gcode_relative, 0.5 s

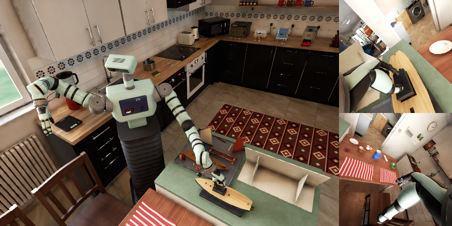R 315 -445 540, 0 0 -100, 100 0 0, 81, tips 13 -10 103, 18 89 104, 3 90 105. L 657 360 118, 14 -2 -99, -63 -77 -7, 11, tips 11 -26 105, 19 -63 107, 5 -36 62. Base. Camera 1267 -38 1164, -79 19 -58, 28 96 -7

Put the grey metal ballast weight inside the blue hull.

T1 G91 G1 X-0.1 Y0.3 Z0.1
T2 G91 G1 X-0.7 Y0.2 Z-5.5 A-1.6 B-2.8 C0.0 S0.4
